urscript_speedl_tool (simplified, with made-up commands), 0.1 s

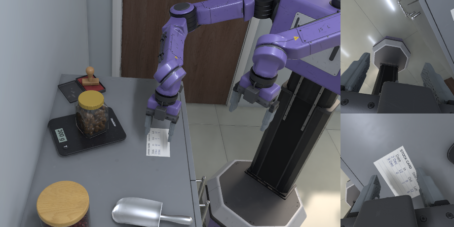R 58 822 818, -5 98 -17, -95 0 30, 66. L 297 661 754, 0 100 0, -75 0 66, 94. Camera 884, 8 67 74, 99 -11 0

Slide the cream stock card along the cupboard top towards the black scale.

right: speedl(in_tool([0.007, 0.002, -0.128, 0.00, 0.00, 0.00]), a=5)
right: rq_move(24)
left: speedl(in_tool([0.000, 0.000, 0.000, 0.00, 0.00, 0.00]), a=5)
left: rq_move(0)
